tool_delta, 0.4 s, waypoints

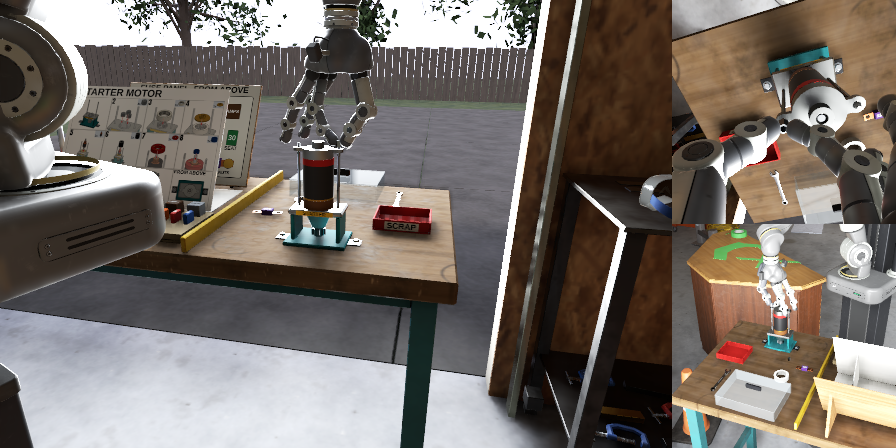R 7 122 814, 0 100 0, -87 0 50, 5, tips 0 -16 175, 30 95 176, 0 12 177, -30 95 176. Base. Camera 329, 0 34 94, 100 -1 0

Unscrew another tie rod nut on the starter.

R499499498500500455499t500499500i500500500m500501500r500500500 B500500500
